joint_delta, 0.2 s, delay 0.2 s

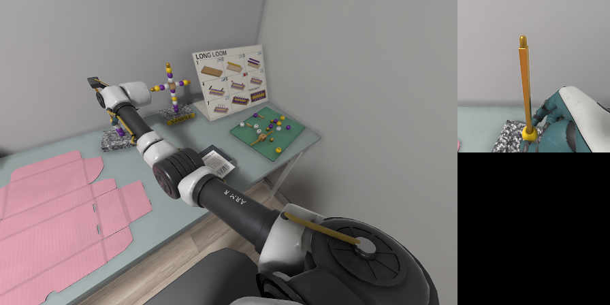R joints 74 -14 41 5 -57 37, 798 0 114, 15 57 -80, 97 -26 0, 11, tips 15 28 125, 15 65 126, 6 43 73, -10 40 65, -22 39 59. Torso joints 222. Base. Head -35 41. Camera 135 -50 534, 50 -44 -75, -57 -81 9

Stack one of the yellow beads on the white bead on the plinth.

R496500500499503500498t500502500i500498499m500500499l500500500 B500500500 E500500
